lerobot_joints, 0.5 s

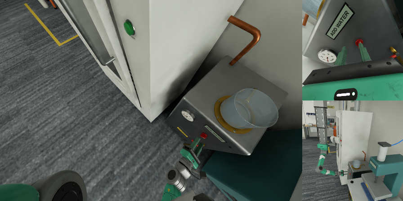R joints 88 67 -136 107 -98 -27 6, 466 -55 697, 89 44 -14, 30 -77 -56, 37. Torso joints 15. Base. Camera 219 52 1303, 13 34 -93, 94 -35 0
{"j1.pos": 88.3, "j2.pos": 67.1, "j3.pos": -135.7, "j4.pos": 107.4, "j5.pos": -98.4, "j6.pos": -26.7, "j7.pos": 6.1, "grip.pos": 34, "t1.pos": 15.1, "forward.pos": 0.0, "left.pos": 0.0, "turn_left.pos": 0.0}

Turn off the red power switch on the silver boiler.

{"j1.pos": 83.5, "j2.pos": 61.0, "j3.pos": -138.8, "j4.pos": 95.5, "j5.pos": -105.8, "j6.pos": -40.7, "j7.pos": 22.9, "grip.pos": 34, "t1.pos": 15.1, "forward.pos": -0.1, "left.pos": 0.2, "turn_left.pos": 0.0}
